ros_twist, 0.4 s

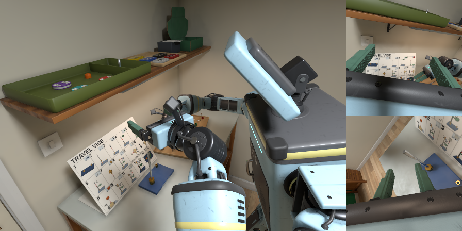R 508 -146 238, 29 72 -63, 65 -63 -42, 42. L 450 105 526, 73 -67 -7, -68 -74 1, 110. Base. Camera 310 551 782, 14 -87 -48, -99 -15 -4

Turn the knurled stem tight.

right_twist: {linear: {x: 0.044, y: -0.003, z: -0.240}, angular: {x: -0.07, y: -0.71, z: 0.94}}
right_gripper: {position: 0.042}
left_twist: {linear: {x: 0.000, y: 0.000, z: 0.000}, angular: {x: 0.00, y: 0.00, z: 0.00}}
left_gripper: {position: 0.110}
cmd_vel: {linear: {x: 0.000, y: 0.000}, angular: {z: 0.000}}
